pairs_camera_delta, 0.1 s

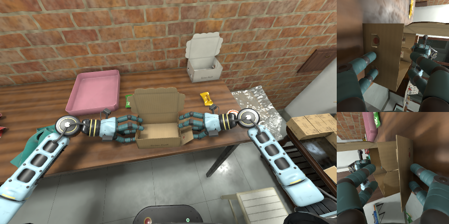R 68 61 564, -90 17 41, 42 61 68, 60, tips 19 -38 131, 19 39 131, -19 39 131, -19 -38 131. L -122 71 552, 88 11 46, 42 -64 -65, 59, tips 19 38 131, 19 -37 131, -19 -38 131, -19 38 131. Base. Head -2 52. Camera 546, 0 -62 -78

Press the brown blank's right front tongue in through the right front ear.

R: position x=-18 y=+0 z=-2 rotation rx=-0.1 ry=-2.2 rz=-2.8 grip=-1 thumb thumb_x=+0 thumb_y=+0 thumb_z=+0 index index_x=+0 index_y=+0 index_z=+0 middle middle_x=+0 middle_y=+0 middle_z=+0 ring ring_x=+0 ring_y=+0 ring_z=+0 | L: position x=+0 y=+0 z=+0 grip=+1 thumb thumb_x=+0 thumb_y=+0 thumb_z=+0 index index_x=+0 index_y=+0 index_z=+0 middle middle_x=+0 middle_y=+0 middle_z=+0 ring ring_x=+0 ring_y=+0 ring_z=+0 | base forward=+0 left=+0 turn_left=+0.0
